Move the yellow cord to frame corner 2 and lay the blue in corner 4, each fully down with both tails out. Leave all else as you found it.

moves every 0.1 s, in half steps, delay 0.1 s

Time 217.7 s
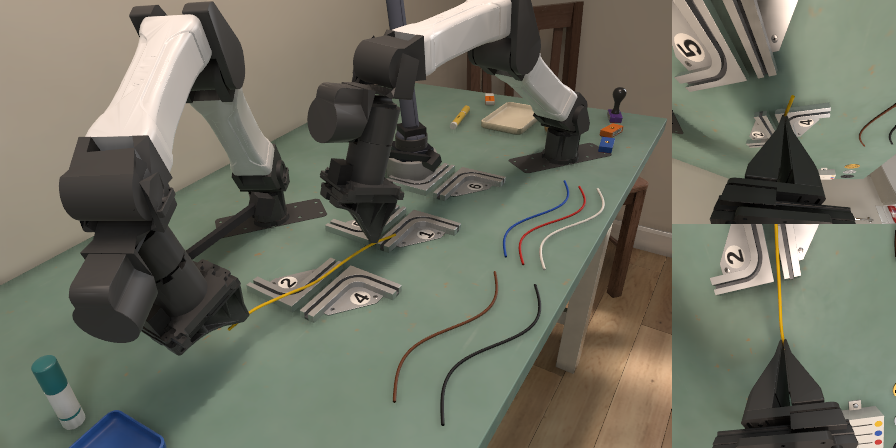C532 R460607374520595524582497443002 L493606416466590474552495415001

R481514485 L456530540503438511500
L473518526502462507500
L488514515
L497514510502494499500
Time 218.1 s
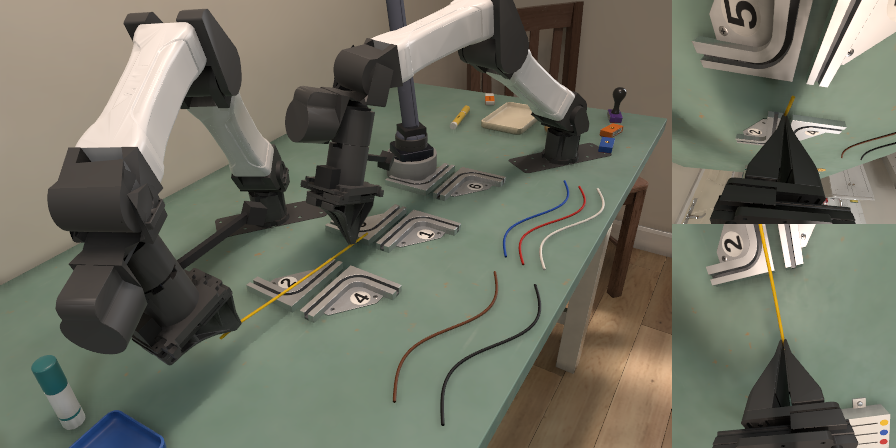C532 R458609373519595524582498443002 L486608422470588464577501436001

hold
L502514507
hold
R493508494 L504518507
R495518497501500502500 L505528505504500499500
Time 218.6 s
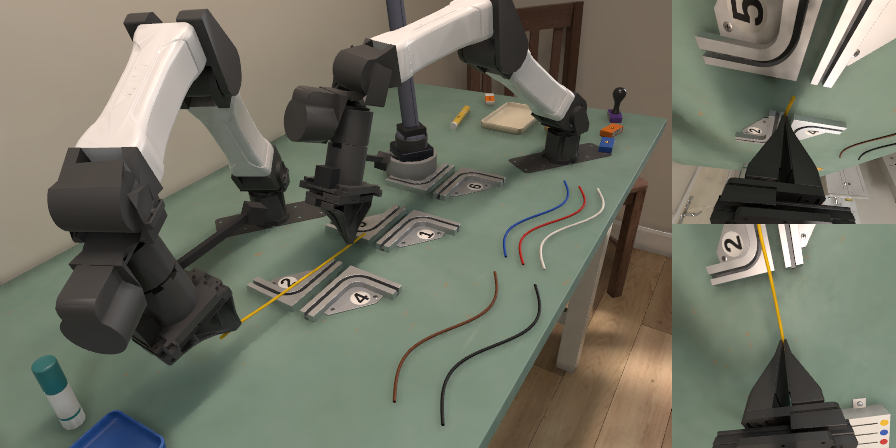C532 R458609373519595523582498443002 L485608421469588463578501438001

R496526501 L504538507506498500500
R498528501501500504500 L498542514508500500500
R498526501496500507500 L494530517506502502500
R496520499487500511500 L492518516506502502500
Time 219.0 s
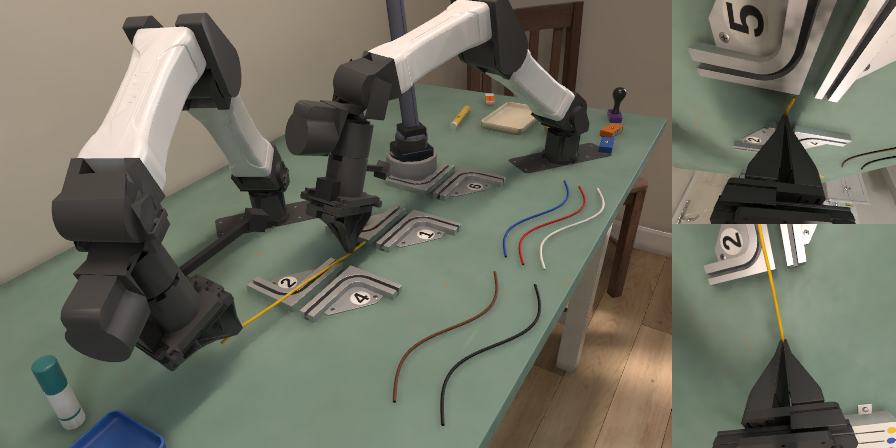C532 R458612373518595525582499443002 L484613422468588465578504438001

R496512501478500515500 L494514515
R493506504465502524500 L502506509502500499500
R489506510458508533500 L508502500500500500500
R482510520461516539500 L513502497498500499500
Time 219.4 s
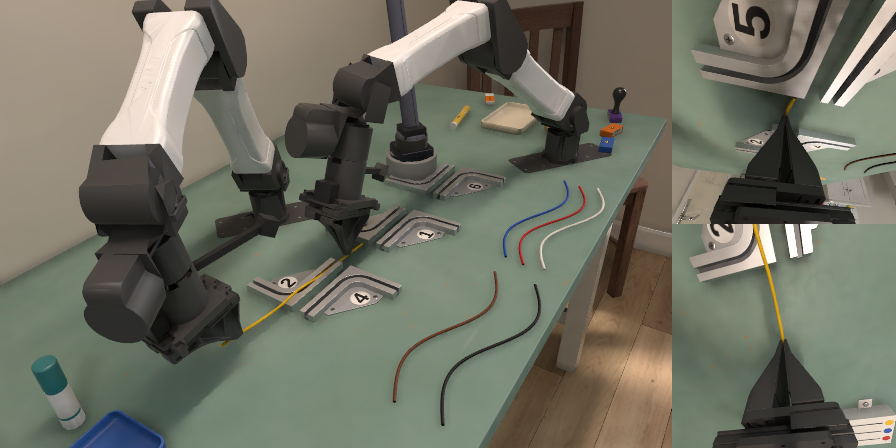C532 R458614374508599512582500443002 L484614422467588466578505438001

R476510529470530542500 L511500497499500498500
R465508540482548539500
R461502546491562533500
R467498547506570531500
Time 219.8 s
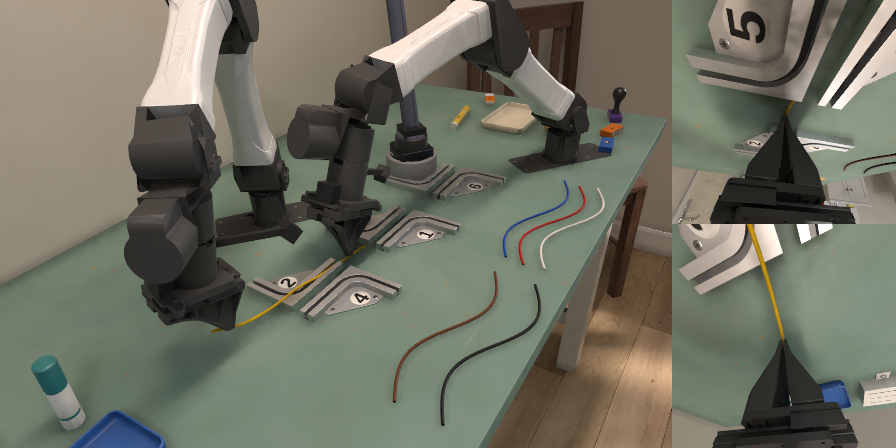C532 R452616381483598497564509424002 L485615422468588465578504438001

R472496544518574527500
R477494550523578524500
R483494551522578520500
R488494553521580516500
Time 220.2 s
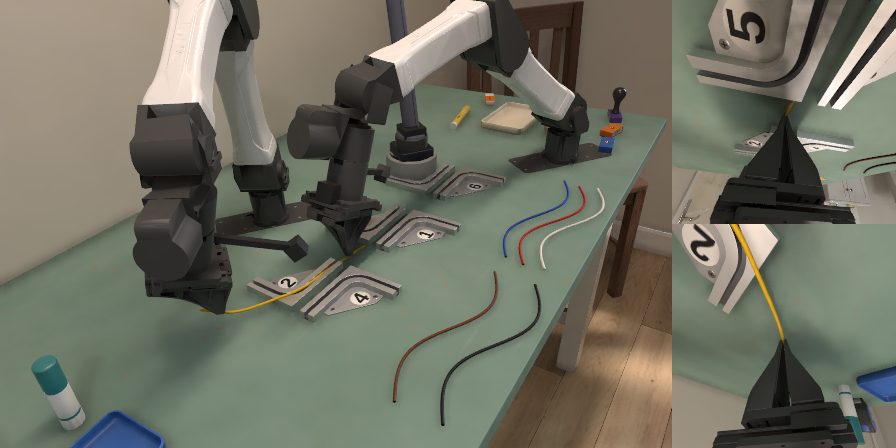C532 R449615388473595516528524407002 L485615422468588465578504438001

R495496552518578509500
R497496553519574505500
R499498545516560502500
R500500533512536501500
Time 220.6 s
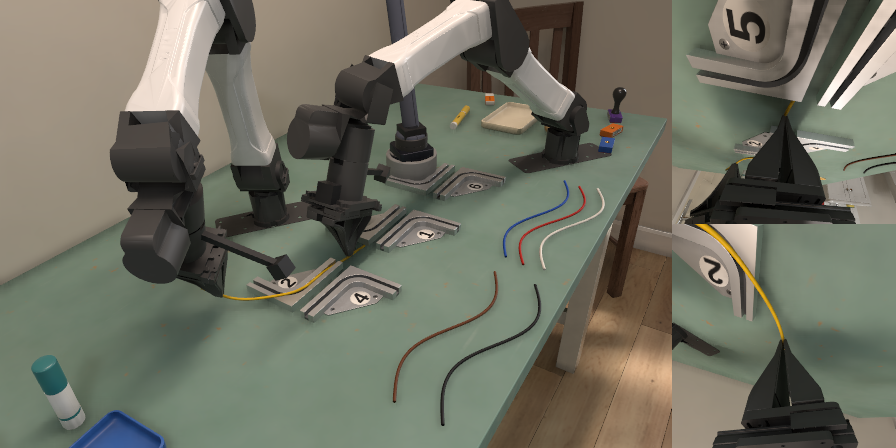C532 R448614397480591537483534408002 L485615422468588465578504438001

hold
R500502508504506499500
hold
R500502508502506499500 L505492497
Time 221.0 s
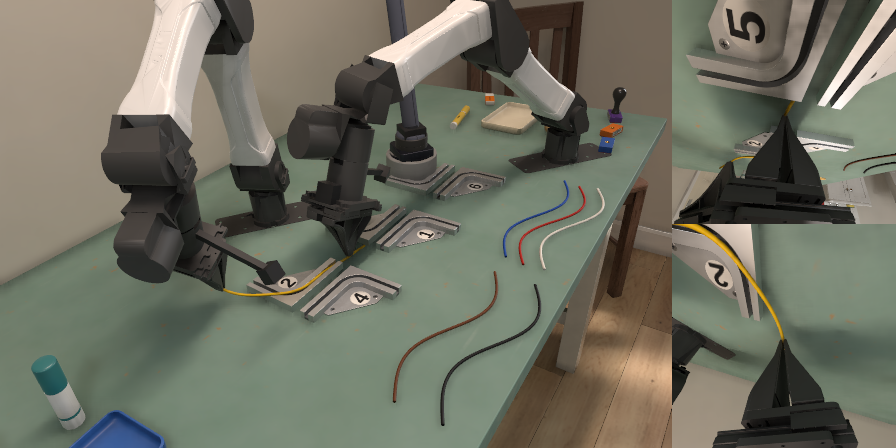C532 R448614399484589542473537411002 L485615422468588465578504438001

R502500517504514501500 L505486497
R505500528506524500500 L503482497
R507498535506536500500
R513496538506542500500 L502488492498498499500
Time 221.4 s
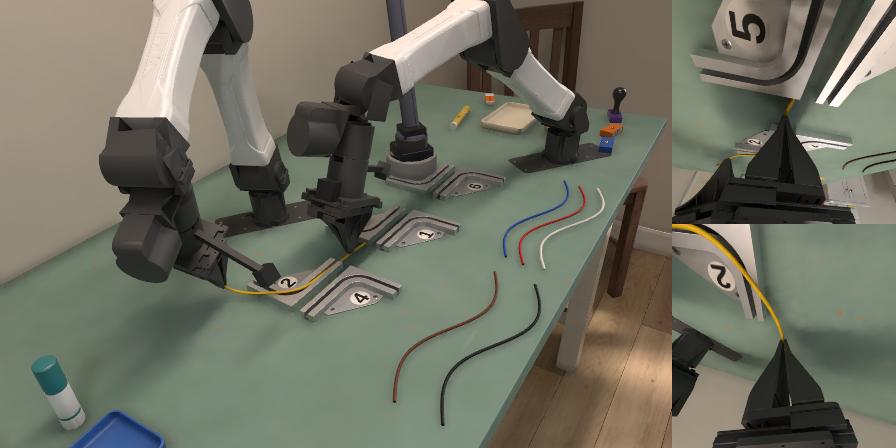C532 R448615403490588546462540416002 L485613423468588465578504438001

R516496541506538500500
R519498544504526499500
R520500540503506497500
R518504534498500491500
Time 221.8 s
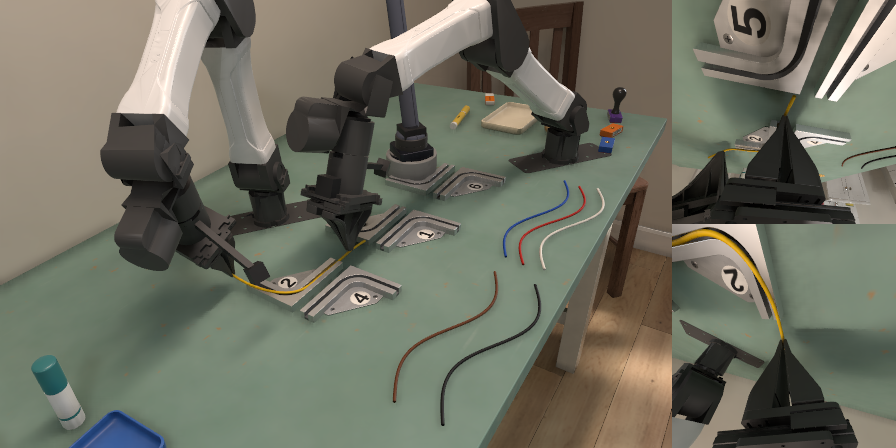C532 R451614409498587549450542424002 L485612422468588465578503438001

R509510521494512484500
R504514509490526477500
R498516501490534468500 L501504498
R495512497490532466500 L499506496
